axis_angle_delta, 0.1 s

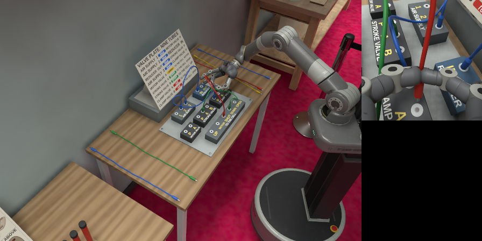R 628 -360 960, 65 55 -52, 64 -77 0, 0, tips 0 -12 158, 30 91 178, 0 7 160, -30 90 178. Base. Camera 745 1179 2344, 4 -67 -74, -100 -6 0

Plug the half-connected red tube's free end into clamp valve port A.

position: 0.0 0.0 0.0; rotation: -0.59 0.27 -0.76 0.2; thumb: 0.0 0.8 -0.5; index: 0.0 0.2 -0.1; middle: 0.0 -1.3 -0.8; ring: 0.0 0.3 -0.1
base: 0.0 0.0 0.0
